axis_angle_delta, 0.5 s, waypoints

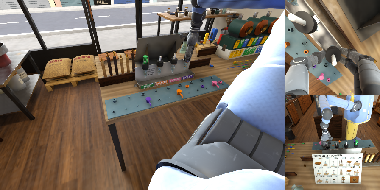R 512 -923 959, 3 -3 -100, 39 -92 4, 39, tips 0 -31 177, 15 31 178, -15 29 178. Base. Camera 113 -69 1374, 54 -52 -66, -70 -71 0

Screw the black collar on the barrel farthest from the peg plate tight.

position: -0.1 -0.2 0.0; rotation: 0.00 0.00 1.00 38.2; gripper: 5.1; thumb: 0.0 -0.7 0.0; index: 0.0 0.5 0.0; middle: 0.0 0.6 0.0
base: 0.0 0.0 0.0
